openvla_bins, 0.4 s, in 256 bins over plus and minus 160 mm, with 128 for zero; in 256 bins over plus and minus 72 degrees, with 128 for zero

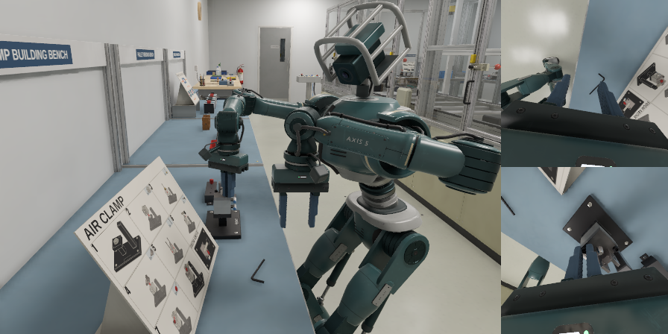R -65 75 1060, -1 96 30, -85 -16 50, 8. L 100 115 763, -1 96 29, -100 0 -5, 50. Base. Camera 517, 0 -95 -30

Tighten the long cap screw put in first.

128 128 128 128 213 154 0 128 128 128 128 128 128 116 128 128 128
